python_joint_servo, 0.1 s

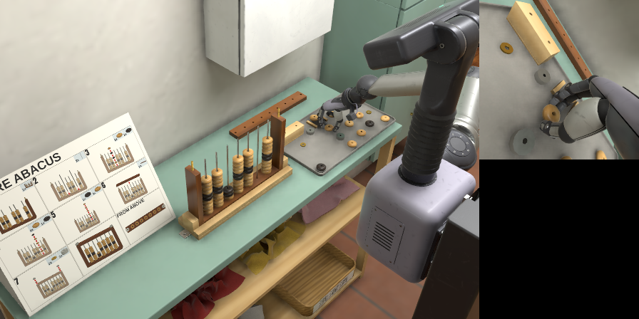R joints 110 76 43 88 -83 -26 -1, 519 -383 20, 0 0 -100, 99 17 0, 22, tips 13 22 104, 20 56 105, 5 57 105, -8 34 52. Torso joints 721. Base. Camera -266 753 1086, 54 -52 -66, -69 -72 0
arm.servo_j([1.927, 1.318, 0.757, 1.543, -1.451, -0.461, -0.016])
arm.gripper.move(0.022)
arm.move_thumb(0.013, 0.022, 0.104)
arm.move_index(0.020, 0.056, 0.105)
arm.move_middle(0.005, 0.057, 0.105)
arm.move_ring(-0.008, 0.034, 0.052)
torso.move(0.721)
base.move(0.000, 0.000, 0.000)

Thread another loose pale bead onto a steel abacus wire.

arm.servo_j([2.007, 1.357, 0.765, 1.589, -1.492, -0.545, 0.013])
arm.gripper.move(0.007)
arm.move_thumb(0.013, 0.025, 0.104)
arm.move_index(0.019, 0.054, 0.105)
arm.move_middle(0.005, 0.055, 0.105)
arm.move_ring(-0.008, 0.035, 0.051)
